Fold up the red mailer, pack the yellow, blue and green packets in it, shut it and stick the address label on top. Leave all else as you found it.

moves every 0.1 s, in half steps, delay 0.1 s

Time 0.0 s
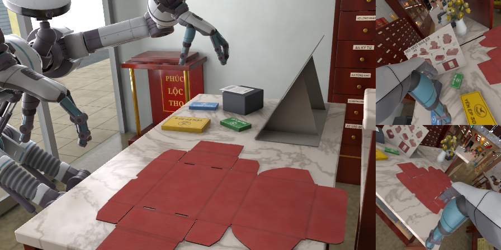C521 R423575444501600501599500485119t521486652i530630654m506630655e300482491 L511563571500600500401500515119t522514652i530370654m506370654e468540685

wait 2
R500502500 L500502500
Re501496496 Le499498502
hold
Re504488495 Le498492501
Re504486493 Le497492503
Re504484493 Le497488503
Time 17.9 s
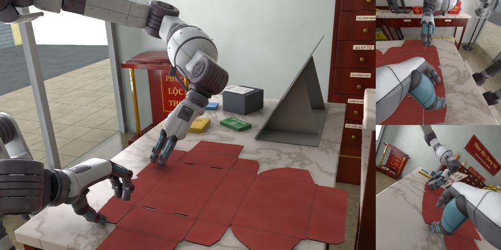C521 R453609427524591534554458573048t521525653i530593655m506593654e322548365 L476611492457586527527483595048t522477653i530407655m507411652e476530604

R512498518
R507490512e503494497 L503514505m497492505
R506484508t502501501 Lm497491505
R508476508 Lm497490505
R508472510t503505500 Lm497489505
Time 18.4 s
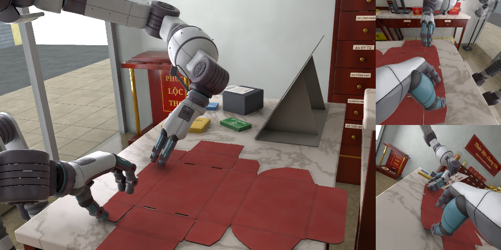C521 R455607430524591534554458573055t520517654i530593655m506593654e324547364 L476610492456586527528484595048t522477653i530407655m507411653e476530604

R509466513t503508499 Lm496488505
R513462520t504510499 Lm496487505
R513464522t504512499
R499486489t504514499 Lm496486505
R482514458t504514499 Lm497485505
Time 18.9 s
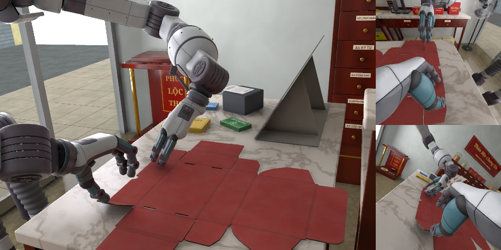C521 R456598433524591534553458574054t520518654i530593655m506594654e325544363 L476610493456586527528484595048t522477653i530407655m506411654e476530604

R482552458t501505499e476508504 Lm497484505
R493574479t499497500
R507554504t498495501 Lm497483504
R514516518t498495501
R515484523 Lm496481504
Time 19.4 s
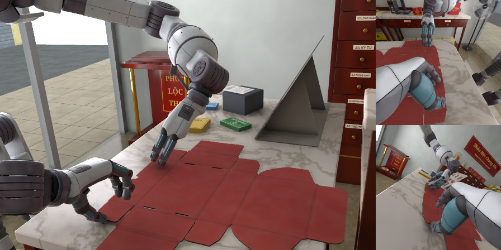C521 R454609428525590535553457573048t522524653i530593655m506594654e322547364 L476610493457586527528484595048t522477653i530407655m506410654e476530605

R513468522t499498500
R514456518 Lm496481504
R515454523t501506499 Lm496480504
R520454532t502509499e519486493
R526460542t502512499e526490495 Lm496479504
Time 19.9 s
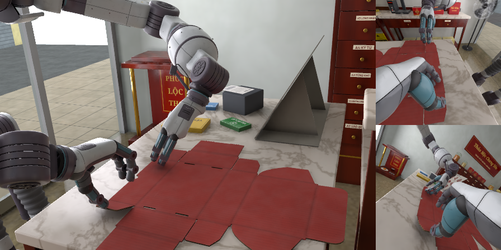C521 R456598434524591534554458573060t519513653i530593655m506594654e326544362 L476610493457586527528484595049t522477653i530407655m506409654e476530604

R529472554t503515499
R533488561t503518499 Lm496478504
R534508565t504521499
R534530563t504519499 Lm497477504
R527544545t501504500 Lm497477504
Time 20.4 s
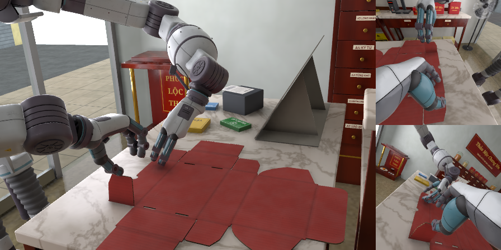C521 R462593447523592533554460574038t523534651i530593655m506594654e334544363 L476610493457586527527484595049t522477653i530407655m505409654e476530604

R516544523t500495501 Lm497477504
R509544513t498490502e505520512
R508542508t496484503
R508532508t497486502
R508526508t497489501 Lm496477504
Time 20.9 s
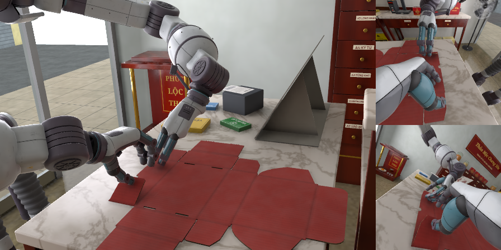C521 R465604454524591535553458573046t522527653i530593655m506594654e339552368 L476610493457586527527484595050t522477653i530407655m506408654e476530605

Rt498491501
R504506499 Lm495477504
hold
hold
Rt500499500 Lm495476504
Rt500501500
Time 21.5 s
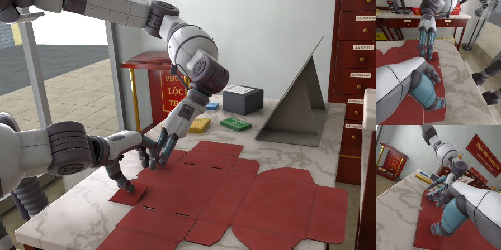C521 R466606455525591535553458573053t521519654i530593655m506594654e339553368 L476610493457586527527484595050t522477653i530407655m506407654e476530605

R505506497
Rt500502500
R505506497
Rt500502500
Lm496475504
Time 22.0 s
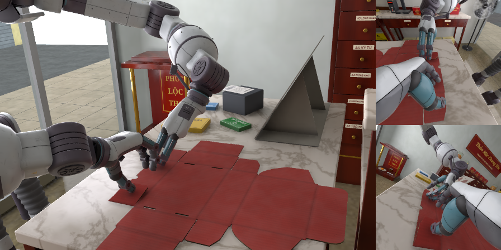C521 R466606455525591534553458573052t521521654i530593655m506594654e340553369 L476610493457586527528484595050t522477653i530407655m506407654e476530605

R503502497t500502500
R497486481495500505500t501502499 L511500497501498498500
R489464456486500513500 L528472495495498496500
R506462441484500521500 L552468491486496492500m496481503e500482515
R530480444488498528500 L572480488477494487500m501508499e498492516
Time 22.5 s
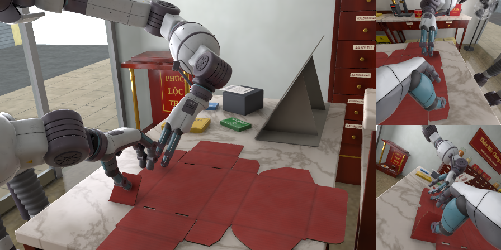C521 R465601448519594528556466576049t522523653i530593655m506594654e339548366 L481606492458588524526487596061t522477653i530407655m502384658e476529606

R553498450491496533500 L581496491473494486500m503519498e491508516
R567506454495494534500 L587504493471494486500m504520497e490518514
R574506456495494534500 L588500489469494485500m502513497e489518509
R572512457495494534500t500499501 L584504490469494485500e488524505
R572510457495496534500 L582502489469494483500e489526501
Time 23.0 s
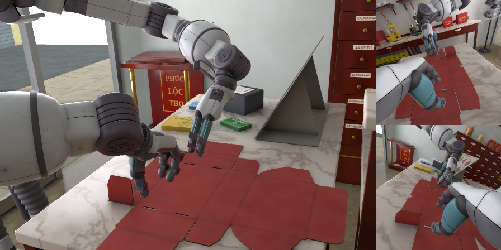C521 R480601435490597522559488580049t522523653i530593655m506594654e361543368 L504604488470595497521510597051t521477653i530407655m505405655e475530609

R570512457495496534500 L582504489471494484500e490530497
R569512459493496533500 L582506489471494486500e491534489
R571514459493496533500 L584506490469494485500e490538485
R566516462494496529500 L575508490473494486500e491536481
R554526471495496526500 L560520494478494488500e492536477
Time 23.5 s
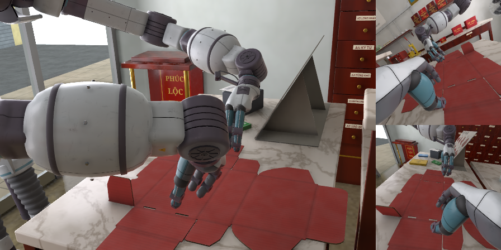C521 R498602423460590517556509582050t522522654i530593655m506594654e394538383 L528603484485594469519534592051t521477653i530407655m505406654e472538607

R540524476495496519500 L545520494482496491500e491532479
R522512487495496509500 L524510494489498493500
hold
hold
R499502498
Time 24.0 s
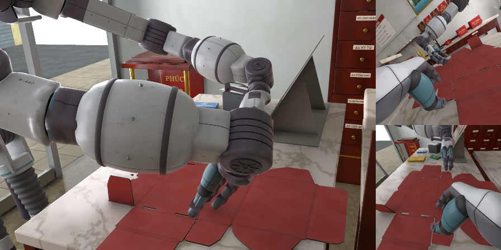C521 R504606419449585514552517584050t522522654i530593655m506594654e413534399 L536606483491591459519542589051t521477653i530407655m505406654e471545603

hold
hold
hold
hold
R496500501
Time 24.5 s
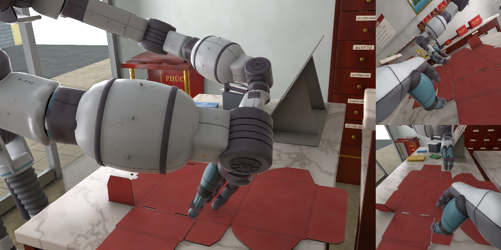C521 R505606419450585514552517584050t522522654i530593655m506594654e413534399 L536606483491591459519542589051t521477653i530407655m505406654e471545603

R495500503 L500502500
hold
L500502500
hold
hold
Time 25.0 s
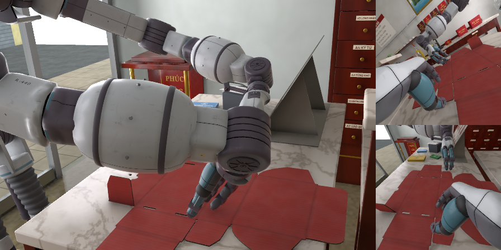C521 R504606419450585514552517584050t522522654i530593655m506594654e412534398 L536606483491591459519542589051t521477653i530407655m505406654e471545603

R499512502 L500510500
R499524502 L502518501
R501530502499500502500 L502524501499500502500
R504524501 L502522499
R502520501m499501502 L496514491
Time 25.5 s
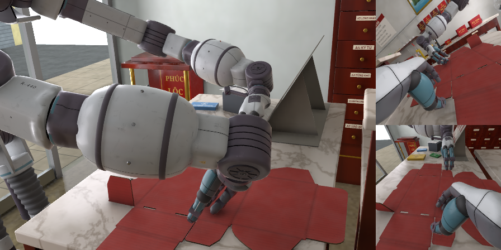C521 R504609420449585514552517584049t522522654i530593655m507591653e413535401 L537610483491591459519542589050t522477653i530407655m505406654e471546601

R499518498m498504503 L491512481500500500500
L490512475
Rm498508504 L491510473t501502501
Rm498509505 L493500479
Rm497510505 L495492486t501501501
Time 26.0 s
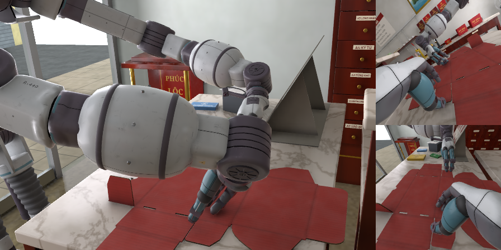C521 R504610420450586514552516584048t522522654i530593655m507588652e414536402 L535609480491591460519541589052t520479653i530407655m505406654e471547599

Rm497511506 L499484489e503492505
Rm497513506 L499476487t503497500e505488505
R498518493495502503500m497514506 L498468485t504495499e505486505
Rm496514505 L495468482t503492499
Rm496515505 L492462475t504490499
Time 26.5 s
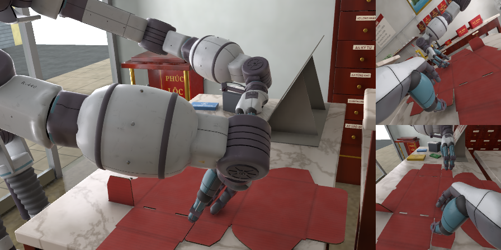C521 R504609420451586514552516584048t522522654i530593655m507589654e414536401 L534604478491591459519542589058t519485654i530407655m505406654e472545600

Rm496516504 L492466475t505488499
Rm496517504 L508488508t505486499
Rm496518504 L524516542t505486499
Rm496518504 L524554540t502494500e490518506
L514574516t498503500e491526487
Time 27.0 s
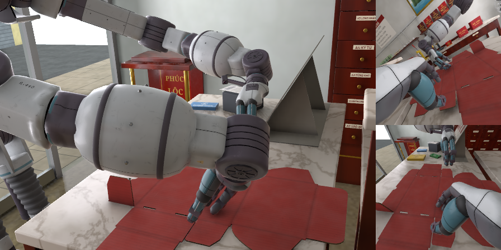C521 R504609420451586514552516584049t522522654i530593655m506591654e413536401 L535601481491591459519542589045t524472653i530407655m505406654e472543602

Rm496518505 L501556490t498505501e495522482
Rm496519505 L496516476t498505500
L493484473t498504500
Rm495520505 L494470476t499502500
Rm495520504 L496458476t500497500
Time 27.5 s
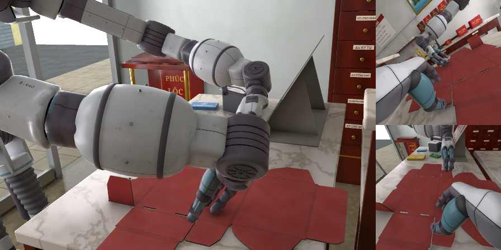C521 R504609420451586514552516584049t522522654i530593655m506591654e413536401 L534607479491591459519542589056t520483653i530407655m505406654e471546600

L493456473t501493500
Rm495521504 L489456464t502490500e510480501
Rm495522504 L484462452t502488500e512482493
L478476442t502485499e509492484
Rm496523504 L476492435t503483499e505504474
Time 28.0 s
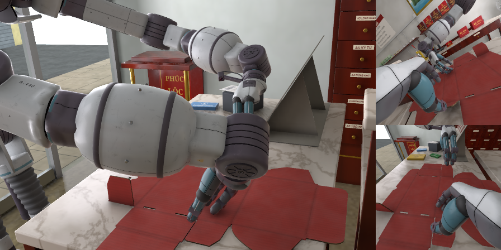C521 R504609420451586514552517583049t522522654i530593655m505591654e413536401 L531594472492591460519541589060t520487654i530407655m505406654e474540600

Rm496523504 L473512432t503481499e503514468
R504524499499500504500m497523504 L476532435t502489499
Rm497523504 L485540455t500501500
Rm496523504 L495546474t499506501
L500546485t498510502
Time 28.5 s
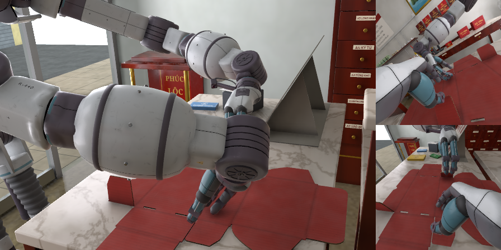C521 R504609419451586514552516584050t522522654i530593655m506593654e413536401 L524597457491591459519542589035t524462651i530407655m505406654e475542592

Rm495523504 L501546488t497515503
L499538487t497513502
L501526488t498510501
L502516492t499508500
Rm495524504 Lt499505500
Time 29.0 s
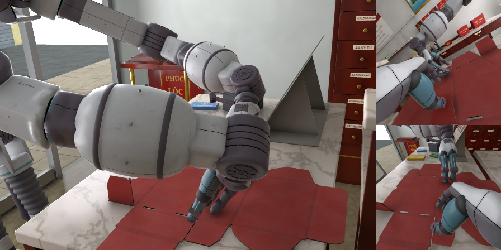C521 R504609419451586514552516584050t522522654i530593655m506593654e413536401 L523606454491590458519543588051t521478654i530407655m505406654e473548588

hold
Lt500501500
hold
Rm495525505 Lt500499500
L504508499t501498500e502496501
Rm495525504 L507512498e503496497
L509512496t501497500
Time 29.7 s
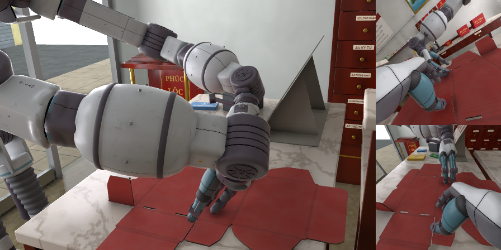C521 R504609419451586514552517584050t522522654i530593655m506593655e413535401 L523606454491591459519542589053t521480653i530407655m505406654e473547588

hold
Lt500498500
Rm495526504 Lt500498500
hold
hold
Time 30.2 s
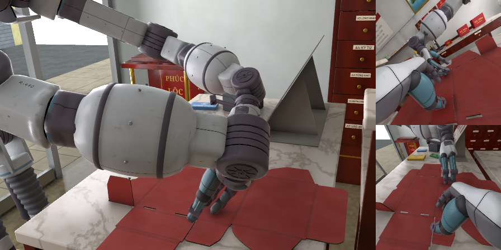C521 R504609419451586514552516584050t522522654i530593655m506593655e413535401 L523607454491591459519542589051t521478653i530407655m505406654e473547587

R502520501m495526503 L507500504502500501500
R501496496499502496500 L518480526513500499500
R500472492501504488500 L529460547525502499500t500500499
R494472484503504480500m497515501e444498441 L526464542532504505500
R489484480507506473500m502488499e434506445 L511486528534504513500t500501500
